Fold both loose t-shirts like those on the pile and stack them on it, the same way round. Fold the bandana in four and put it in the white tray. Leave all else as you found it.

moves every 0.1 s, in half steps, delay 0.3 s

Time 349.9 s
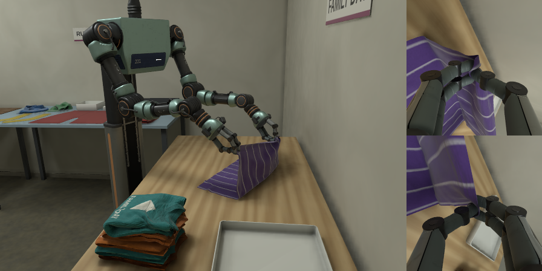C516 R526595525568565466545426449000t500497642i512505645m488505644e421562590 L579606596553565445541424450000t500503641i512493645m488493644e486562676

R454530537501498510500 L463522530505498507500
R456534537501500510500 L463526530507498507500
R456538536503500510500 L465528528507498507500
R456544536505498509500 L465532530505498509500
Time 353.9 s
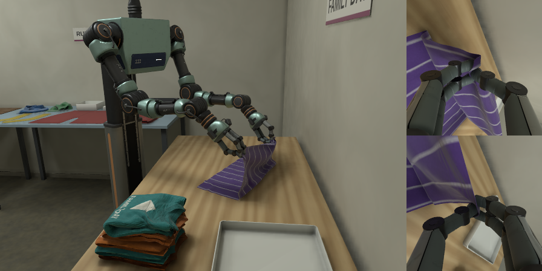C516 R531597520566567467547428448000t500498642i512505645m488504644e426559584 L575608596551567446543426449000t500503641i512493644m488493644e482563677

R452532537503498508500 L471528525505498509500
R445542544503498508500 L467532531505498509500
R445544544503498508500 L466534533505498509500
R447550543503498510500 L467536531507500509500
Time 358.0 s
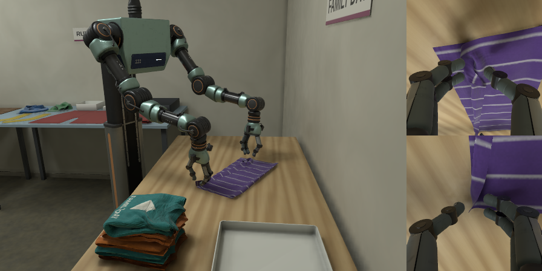C516 R492633550497598520581515444028t500477646i512522647m488522647e430555581 L554629616489599489567499426028t500523646i512478647m488478647e499553669

R484506516 L498456504489536493500
R484502518 L495462506488536495500
R482500522504500498500 L498470504490536495500
R481498524507500495500 L500476502490536495500
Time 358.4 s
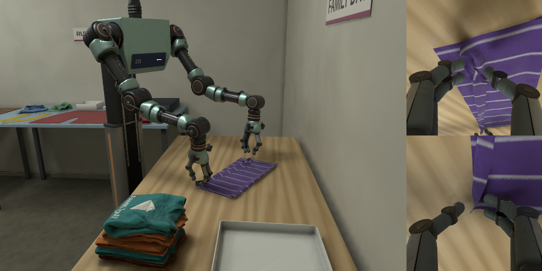C516 R492634550496598520581515444028t500477646i512522647m488522647e429556582 L555627615490599488561497421028t500523646i512478647m488478647e498554670

R481498526509500495500 L498484500491536493500
R487498529509500493500 L494490499491536493500
R499496532511500491500 L490492497491536493500
R506496537513500491500 L488492497489536493500i500499500
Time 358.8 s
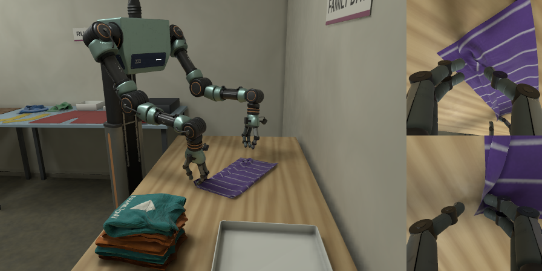C516 R489634554497598522581515444028t500477646i512522647m488522647e425559585 L554620616490598484539489409028t500523646i512478647m488478647e496556673

R519496544515500490500 L485492494489536493500
R525494547513500489500 L483494494489534493500
R517476532509502489500 L481496492491534493500
R505454513507502489500 L481494492491534491500
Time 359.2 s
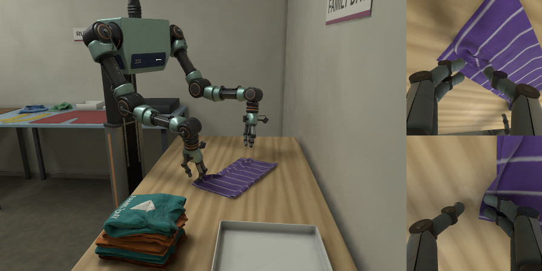C516 R488634561503595530582514445028t500477646i512522647m488522647e421562588 L553618615490597479510480403028t500523646i512478647m488478647e494557675

R498450502505502488500 L479494490489536491500
R496456500503502490500 L477496491489536493500t500501500m500499500
R498470500501498492500 L479496492491536493500
R500480500499494494500 L479496492491534493500
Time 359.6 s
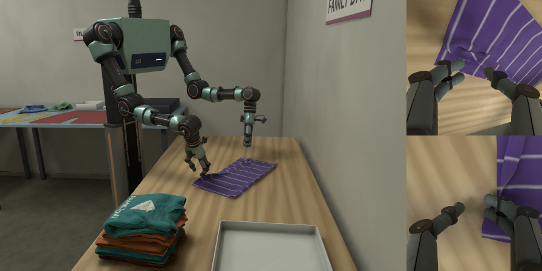C516 R492630568511592537583512445028t500477646i512522647m488522647e420563591 L550617613490596474484473405028t500523646i512478647m488478647e491559676

R504486500498492496500 L481498492489534493500
R506488503496492496500 L481498494489534491500
R508488503496492496500 L483498494491536487500
R508488503496492496500 L480498496492536485500
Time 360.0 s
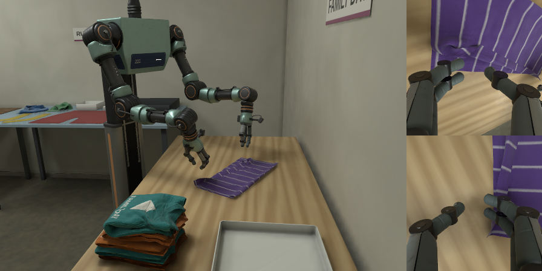C516 R492623568516591538584507446028t500477646i512522647m488522647e417564591 L546616611488595470458468415030t500524646i512478647m488477647e489561676

R510488501496494496500 L482498496492536481500
R514488501496494496500 L482498496492534481500
R516490504496492498500 L482498496494534481500
R518492504496492498500 L482498496492534481500
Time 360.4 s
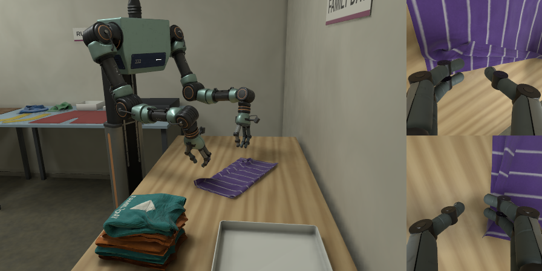C516 R494621568517591537587504451028t500477646i512522647m488522647e418564592 L542616609488594467436467431030t500524646i512478647m488477647e485562677

R520492504496492496500 L482500496492534481500
R522492502496492496500 L484498496492534481500
R524492505496492496500 L482498496494536481500
R524492505496492496500t500499500i500501500m500501500 L482498496494534481500
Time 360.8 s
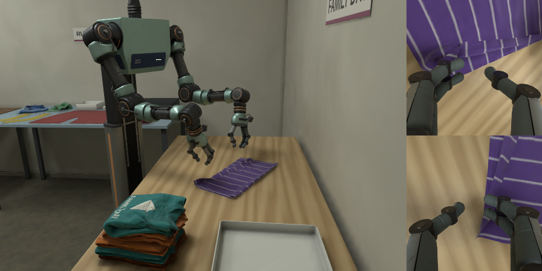C516 R497619569517592535590501456028t500477646i512522647m488522647e421563593 L539616608492593465417474451030t500524646i512478647m488477647e480564677

R528492503494492495500 L482500498492534481500
R528494503494492495500 L482500498492534481500
R530496505496494496500 L482500498492536481500
R532496505496494496500 L484498496492534481500
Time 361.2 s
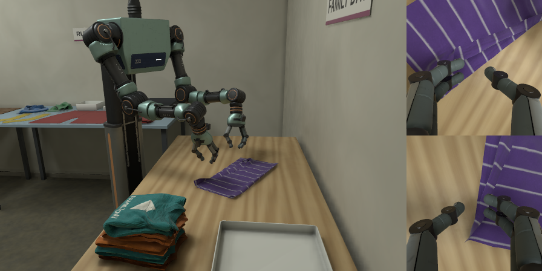C516 R502618569518592534592497461028t500477646i512522647m488522647e425561593 L536616607495592462405485475030t500524646i512478647m488477647e475566678

R536496504496492496500 L484500498492536481500
R536496504496492496500 L484500498492534481500
R536496504496492496500 L484500498492534481500
R534496506496492496500 L482500498494532481500
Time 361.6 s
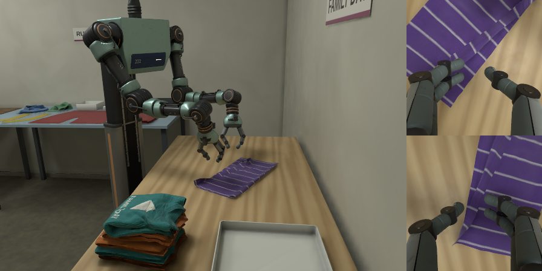C516 R508617570519593533594493465030t500476646i512523647m488523647e430558592 L533617606498591458400496497030t500524646i512478647m488477647e470567680

R522496504 L488500501497520490500
L494500501498508496500
hold
hold
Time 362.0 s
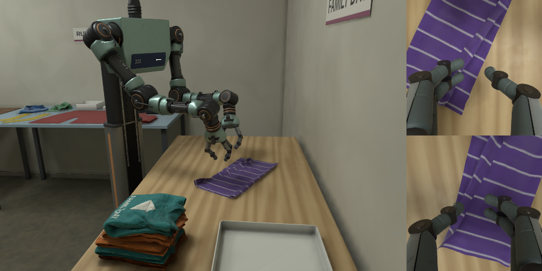C516 R517617570519593532595490472030t500476646i512523647m488523647e436554591 L530617606499588453404512524030t500524646i512478647m488477647e466568681

hold
B500497503
B500492507
B500485512
B500479518
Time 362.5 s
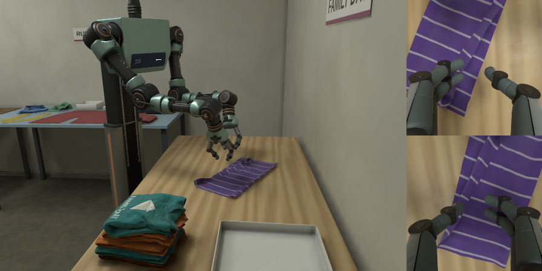C516 R518617571520593531596489473030t500476646i512523647m488523647e437553591 L529617606499588452405514527030t500524646i512478647m488477647e466568681

B499473523
B499467528
B500461533
B501457537
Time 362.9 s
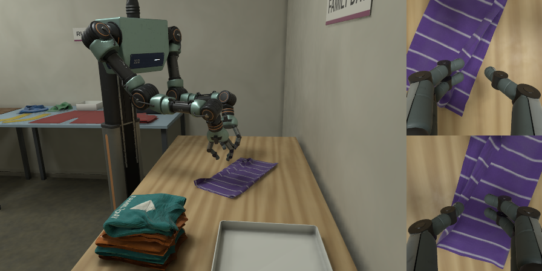C516 R518617570518593532596489476030t500476646i512523647m488523647e436553587 L528617606500588452404514524030t500524646i512478647m488477647e462568679

B500452541
B500448545
B501442550
B501439553
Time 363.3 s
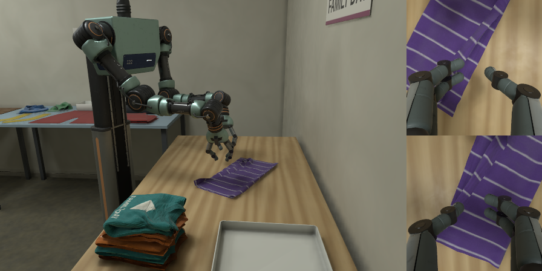C516 R517617568516593533598489485030t500476646i512523647m488523647e434553577 L523617604505588453402514515030t500524646i512478647m488477647e451568671

B501436556
L498498498 B502433558
B502429561
B502426563
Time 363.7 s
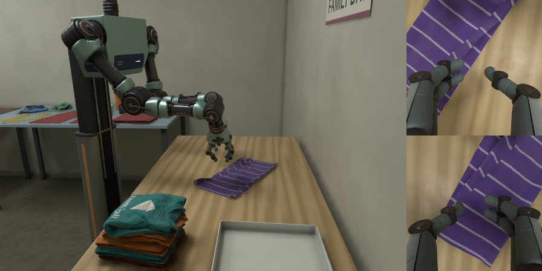C516 R516617565511593535599489499030t500476646i512523647m488523647e433553562 L518617601512588454401514501030t500524646i512478647m488477647e437568657

B502425565
B502424566
B502424566
B502423567
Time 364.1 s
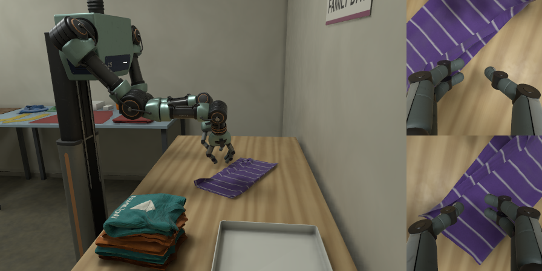C516 R516617560504593536598489516030t500476646i512523647m488523647e434553543 L511617597519588456402514484030t500524646i512478647m488477647e422568638

B503422568
B503423566
B502424565
B502426564
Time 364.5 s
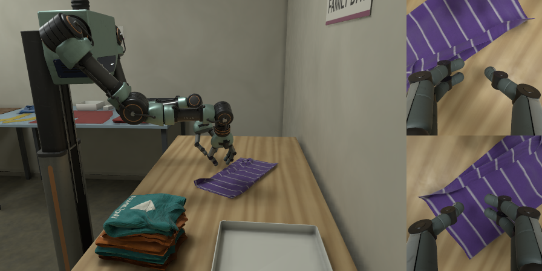C516 R516617556498593537594489532030t500476646i512523647m488523647e439553523 L505617591526588460406514468030t500524646i512478647m488477647e409568614

B502430561
R498498502 B502432559
B501434557
B501438554
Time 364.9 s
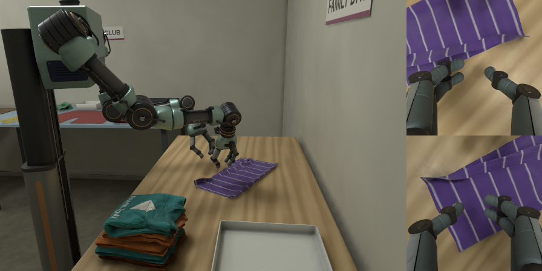C516 R518617551490593536585489551030t500476646i512523647m488523647e448553505 L500617583534588467415514449030t500524646i512478647m488477647e401568588

B501442550
B501446546
B500452542
B500456539
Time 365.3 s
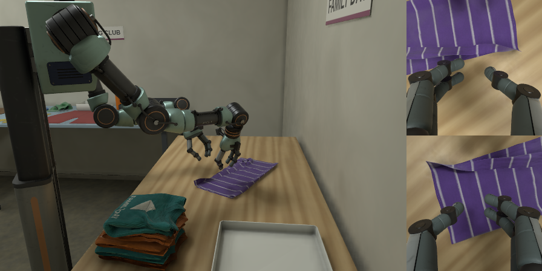C516 R520617548485593534576489563030t500476646i512523647m488523647e459553491 L497617577539588472424514437030t500524646i512478647m488477647e399568565

B500462534
B500466529
B500472524
B499478519
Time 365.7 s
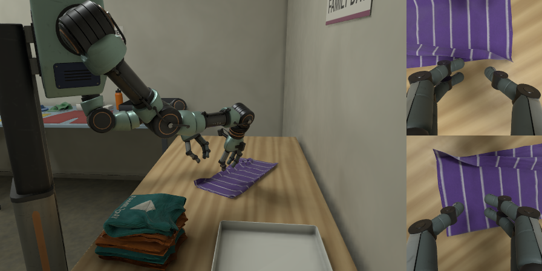C516 R522617545480593531567489574030t500476646i512523647m488523647e469553481 L495617570542588478434514426030t500524646i512478647m488477647e399568547

B499484514
B500490508
hold
hold
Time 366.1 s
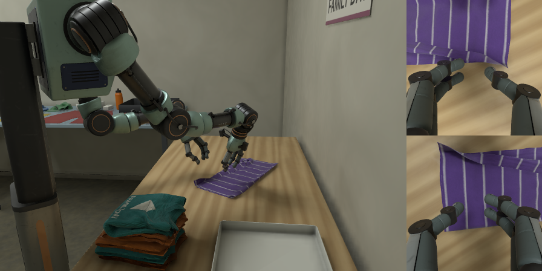C516 R523617543478593530561489579030t500476646i512523647m488523647e475553476 L495617567544588482439514422030t500524646i512478647m488477647e401568536

hold
hold
hold
hold
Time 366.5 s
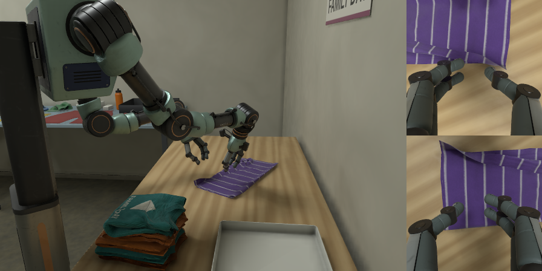C516 R524617543478593530560489579030t500476646i512523647m488523647e476553475 L495617566544588482441514421030t500524646i512478647m488477647e401568534

hold
hold
hold
B499499500
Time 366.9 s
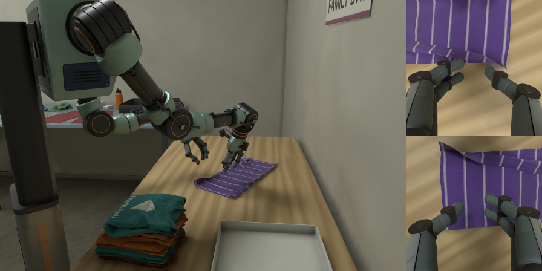C516 R524617543478593530560489579030t500476646i512523647m488523647e476553475 L495617566544588482441514421030t500524646i512478647m488477647e401568534

B494491500
B487478500
B481467500
B480467500
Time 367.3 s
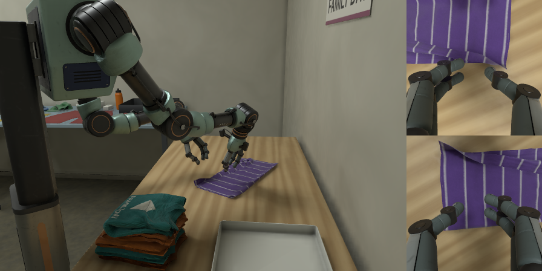C516 R524617543478593529560489579030t500476646i512523647m488523647e476553475 L495617566544588482441513421030t500524646i512478647m488477647e401568534

B485476500
hold
hold
hold
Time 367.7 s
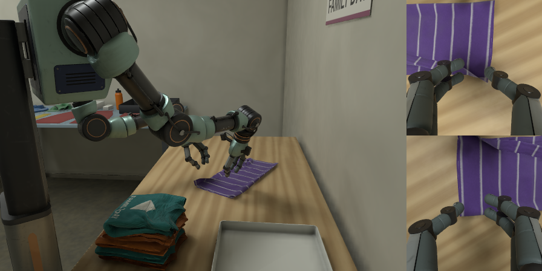C516 R524617528478593530560489579030t500476646i512523647m488523647e476554462 L495617551544588482440514421030t500524646i512478647m488477647e402568521

hold
hold
hold
hold
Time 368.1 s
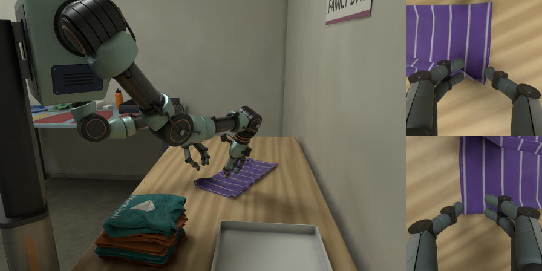C516 R524617529478593529560489580030t500476646i512523647m488523647e477553459 L495618552544588482441513421030t500524646i512478647m488477647e402568519

hold
hold
hold
R496520496t500499500i500501500m500502500 L501520494t500501500i500498500m500499500
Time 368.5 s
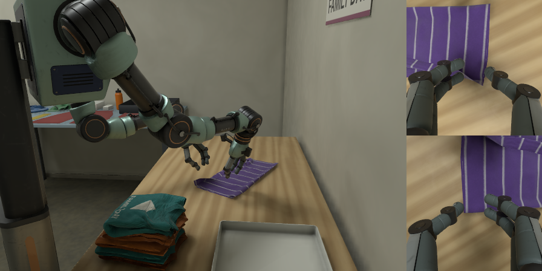C516 R524617527478593530560489579030t500476646i512523647m488523647e476553459 L495617550544588482441514421030t500524646i512478647m488477647e402568518

R495542489500500498500t500497500i500503500m500503500 L504542482t500503500i500497500m500497500
R494552485498502496500 L504552480
R497548490t500497500i500503500m500503500 L505546487t500503500i500497500m500497500
R497542494 L503542492502502498500
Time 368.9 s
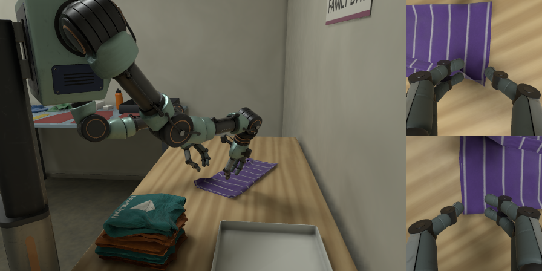C516 R524620528478593529560489579031t500476646i512523647m488523647e477553459 L496620550544588482441513421031t500524646i512477647m488477647e402568518

R498538498498500498500 L500538496
R498532498 L496534498500500498500
R498528498500500498500 L494530501
R496524498 L490526503
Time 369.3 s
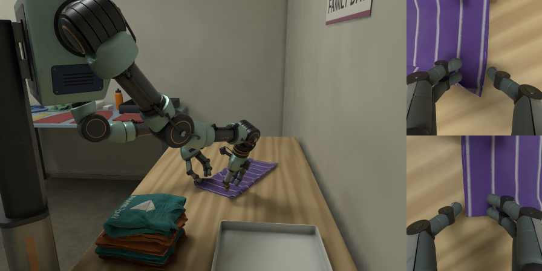C516 R523630526480594529560489579037t500473646i512526647m488526647e477553458 L497630548544588482440514421037t500528646i512474647m488474647e403568518

R498520498t500502500i500499500m500499500 L489520507t500499500i500501500m500501500
R500510500500500498500t500505499i500496499m500496499 L493512505t500495499i500504499m500504499
R502504502502500496500t500504500i500496500m500496500 L497506506504500498500t500491497i500507498m500507498
R502504504t500506499i500496499m500495499 L499504506t500483495i500513497m500513497
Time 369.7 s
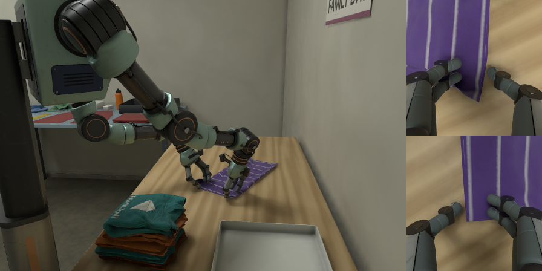C516 R523636526480594528560489579037t500472646i512527647m488527647e479552459 L496636548545588482440515421037t500528646i512473647m488473647e402568519

R502504504502500498500t500511497i500491498m500491498 L501504506504500498500t500483494i500513496m500513496
R502504504504500496500t500519493i500486495m500486495 L503500506504500496500t500482493i500515495m500515495
R502502504t500524489i500481493m500481493 L504498504504500496500t500484493i500515495m500515495
R500498502504500496500t500519491i500484494m500484494 L500496502506500497500t500490497i500510498m500510498
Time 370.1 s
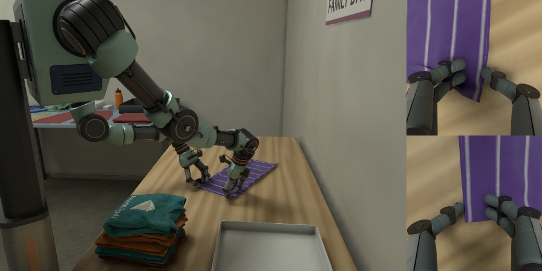C516 R524637526482594529560487579029t500477645i512523646m488523646e481551459 L495637549546587483440516421017t500516642i512482645m488482645e402568520

R500496502506500497500t500507499i500493499m500493499 L500496500506500497500t500497501i500504500m500504500
R498496502506500497500t500498503i500500502m500500502 L502498500t500513508i500491505m500491505
R502496502507500495500t500496504i500501502m500501502 L504498502t500512508i500493505m500493505
R502498502t500498502i500499501m500499501 L504498504t500508505i500495503m500495503
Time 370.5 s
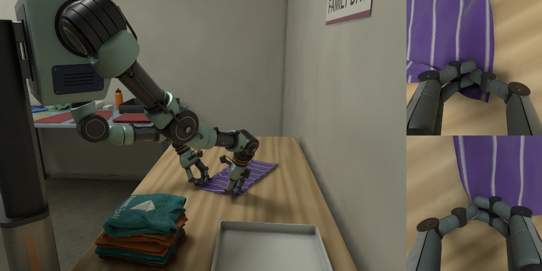C516 R525638527484593532560484579000t500496638i512507641m488508641e480551459 L496637550548587487441520422000t500502637i512494641m488494641e401568519

R502500502502500496500t500500501m500498500 L501498506t500497499i500503499m500502500
R504498504502500498500t500502500i500497500m500497500 L502500504t500486493i500512495m500511495
Rt500503500 L502500504t500483491i500514494m500513494
R500496500m500497500 Lt500490496i500509497m500509497
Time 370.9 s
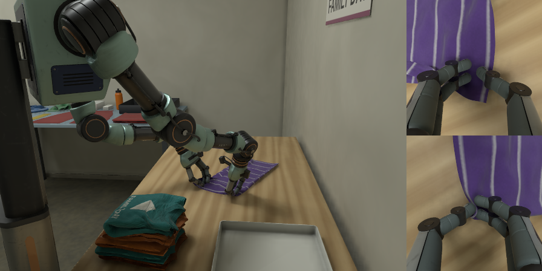C516 R525637528486593535559479578000t500493641i512508644m488508644e478553458 L497637551548587488441522422007t500512644i512488646m488488646e402568519

L498498500500500498500i500506498
R498498498t500502500i500498500 Lt500509506i500494504m500494504
Rt500503499i500497499 Lt500504503i500498502m500497502
Rt500504499i500496499m500496499 Lt500505504i500497503m500497503
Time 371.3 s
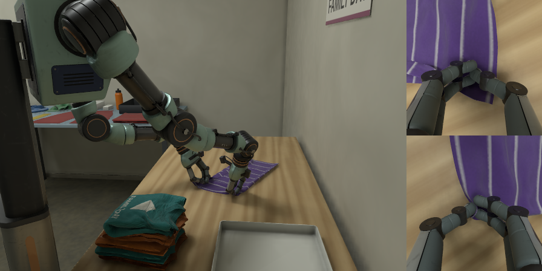C516 R526637529487592536559478578000t500494642i512507644m488508644e479552458 L498637552548587488441521422000t500502640i512496643m488495643e402568520

R500498500t500505498i500495498m500495498 L500500500t500499502i500502501m500500502
R502500504 L504502502t500498501i500503501
R503500506m500494498 L506504505t500496500i500505500m500501502
Rt500506497i500494498 L504504504t500495500i500505500m500501502
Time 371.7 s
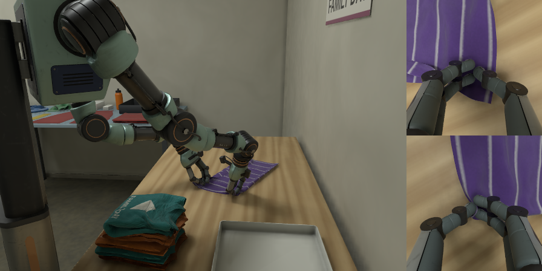C516 R526637529487592536559478578000t500495643i512507645m488508645e479552458 L497637552549586488441522422000t500508645i512493646m488494645e402568520

Rt500505498i500495499 Lt500495500i500505500
R500500500 Lm500500502
Rt500508496i500493497m500492497 Lm500501502
Rt500511495i500491496m500490496 Lt500487494i500509496m500504499
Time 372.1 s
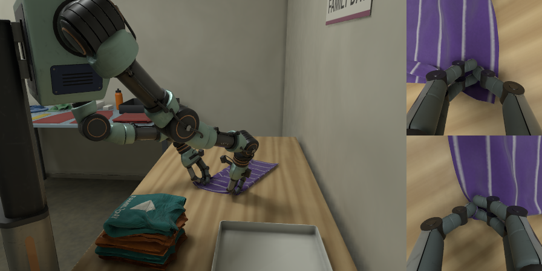C516 R526637530487592536559478578000t500495643i512506644m488507645e481550459 L498637553549586488441522422000t500507646i512496647m488499644e403568521

Rt500513493i500490495m500489495 Lt500477487i500517491m500511495
Rt500516491i500487494m500486493 L500506498t500474484i500519489m500513492
Rt500518489i500485492m500484492 L500500498t500483489i500512492m500508495
R498496500i500486493 L498494498t500494496i500503497m500501500
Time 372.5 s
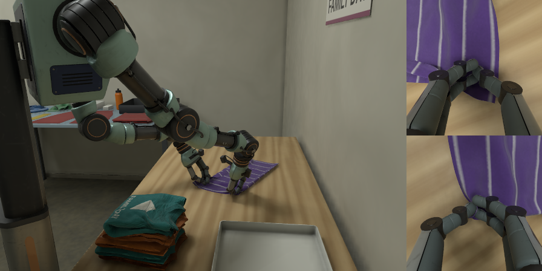C516 R527637530487592536559478578000t500495643i512505645m488507645e481550460 L498637553549586488441522422000t500505647i512498647m488500645e403568521

Rt500518490 L498490498t500510500i500489500m500488502
R498494498 L500488498t500505500i500494500m500494502
Rt500513493i500490495m500489495 L500492498498500502500t500512501i500487501m500487502
R498494498t500507497i500495498m500493497 L500496500496500504500t500505501i500495501m500495501
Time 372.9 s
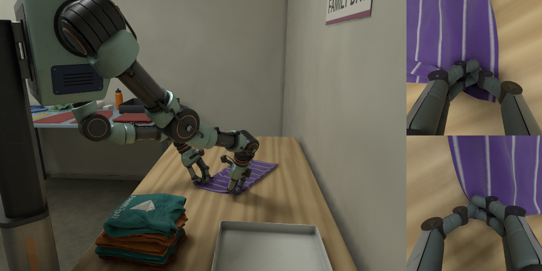C516 R527637530486592536559479578000t500495642i512505644m488506645e481550460 L498636553549587488441522422000t500504645i512498646m488498645e403568521

Rt500505498i500496499m500494498 L502498502496500504500t500511500i500489500m500489500
L502498502496500504500t500503500i500497500m500497500
R496496500i500495498 L502498502494500503500t500510500i500490500m500490500
L502498502494500503500t500503500i500497500m500497500
